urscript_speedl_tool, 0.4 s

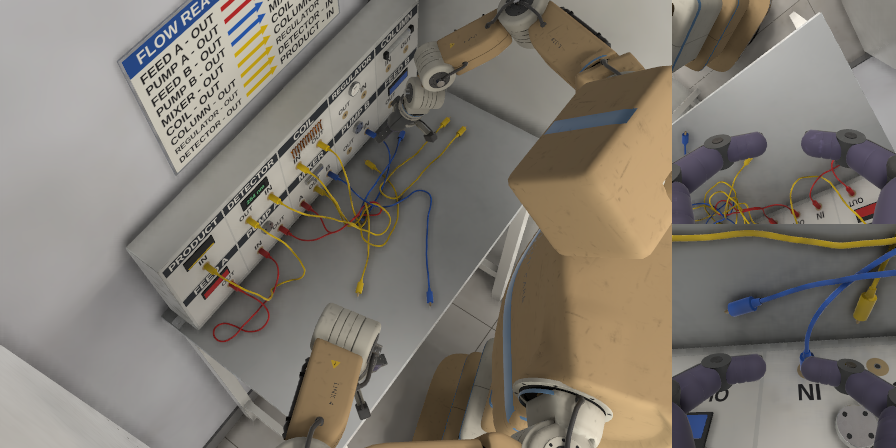R 17 1321 1009, -30 90 30, -72 0 -69, 22, tips 0 -20 129, 0 19 130. L -76 1158 363, -5 99 13, -94 0 -33, 22, tips 0 20 130, 0 -19 131. Base. Camera 1390, -7 86 50, 100 9 0

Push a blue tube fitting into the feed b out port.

speedl(in_tool([0.076, -0.102, 0.015, 0.36, -0.36, 0.62]), a=5) # right
rq_move(210) # right
set_thumb([0.000, 0.000, 0.002]) # right
set_index([0.000, 0.000, 0.000]) # right
speedl(in_tool([0.000, 0.000, 0.000, 0.00, 0.00, 0.00]), a=5) # left
rq_move(210) # left
set_thumb([0.000, 0.000, 0.000]) # left
set_index([0.000, 0.000, 0.000]) # left
set_base([0.000, 0.000, 0.000])
